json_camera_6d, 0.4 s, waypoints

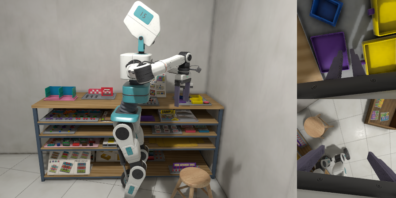R 196 17 1227, -2 97 26, -54 20 -81, 128. L 375 -2 2125, -3 97 26, 100 3 0, 22. Base. Camera 565, 2 -97 -26
{"right": {"position": [0.196, 0.017, 1.227], "rotation": [0.838, 0.157, -0.522, -0.545, 0.204, -0.814], "gripper": 0.128}, "left": {"position": [0.375, -0.002, 2.125], "rotation": [0.007, -0.259, 0.966, 1.000, 0.031, 0.001], "gripper": 0.022}, "base": [0.000, 0.000, 0.000]}

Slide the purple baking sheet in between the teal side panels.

{"right": {"position": [0.196, 0.017, 1.227], "rotation": [0.838, 0.157, -0.522, -0.545, 0.204, -0.814], "gripper": 0.128}, "left": {"position": [0.375, 0.009, 2.127], "rotation": [0.007, -0.260, 0.965, 1.000, 0.029, 0.000], "gripper": 0.000}, "base": [0.000, 0.000, 0.000]}
